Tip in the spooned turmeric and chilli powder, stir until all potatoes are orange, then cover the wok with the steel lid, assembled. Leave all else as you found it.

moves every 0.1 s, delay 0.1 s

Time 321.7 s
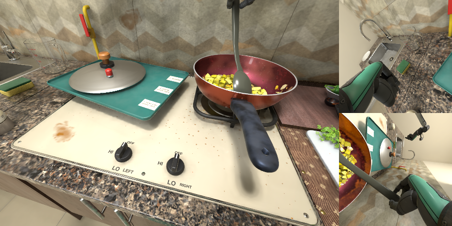C540 R549505378494562578400500492009t516529624i516563626m507544567r490541559l478541554e600511276 L370527352501600498571498430000t521456581i518452624m506456574r490460566l478462560e389527267 E500524

R502477484502497500500t499504500i500497499
R502477483502497500500
R501480486t499499502i500498501m499500508r500499507l501498506
R501490492t500501501i500499501
Rt500502501i500498501m500500506
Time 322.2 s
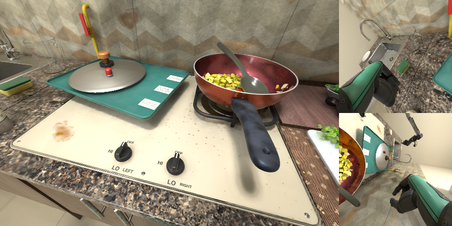C540 R549493370490559580401501487001t515534624i516558625m506543569r490541561l479540555e602507272 L370526352501600498571498430000t521456581i518452624m506456574r490460566l478462560e389527267 E500524

Rt500505500i500496500
R500500500t500505500i501495500
Rt500505500i501495500
Rt500505500
Rt500503499i500496499
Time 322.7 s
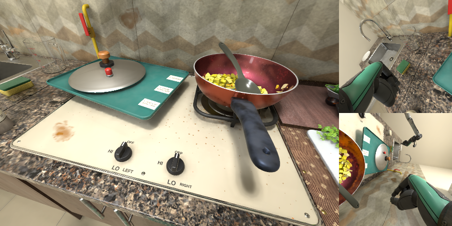C540 R549492370490559580401500487000t515539625i517553626m506543574r490540566l479539559e602507272 L370526352501600498571498430000t521456581i518452624m506456574r490460566l478462560e389527267 E500524

Rt500507498i501492498m500500497r500500498l500500498
Rt500506498i501494498r500500497l500500497
Rm500500497r500500497
Rm500500497r500500497l500501498
Rr500501498l500501498
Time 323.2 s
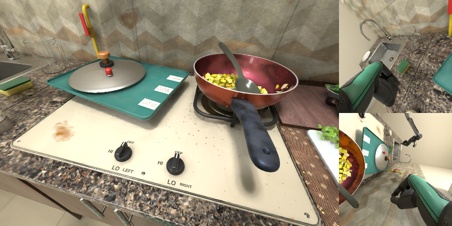C540 R549492370490559580401500487000t515540625i517551626m506543571r490540563l479539557e602507272 L370526352501600498571498430000t521456581i518452624m506456574r490460566l478462560e389527267 E500524

Rt501505498i501495498m500500498r500501498
hold
hold
Rt500504499i500496499
hold
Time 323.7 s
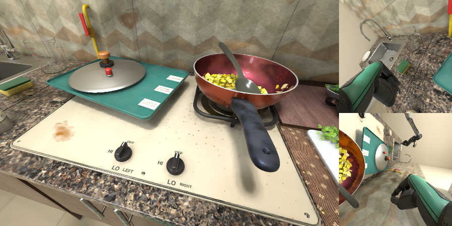C540 R549492370490559580401500487000t515541624i517552625m506543569r490541561l478540555e602507272 L370526352501600498571498430000t521456581i518452624m506456574r490460566l478462560e389527267 E500524

hold
hold
hold
hold
Rt500504498
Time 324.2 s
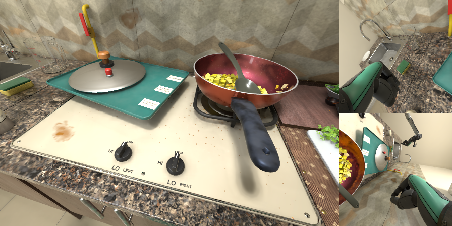C540 R549492370490559580401500487000t515540625i517551626m506543569r490541561l478540555e602507272 L370526352501600498571498430000t521456581i518452624m506456574r490460566l478462560e389527267 E500524

Ri501496499
hold
Ri501497499
hold
hold
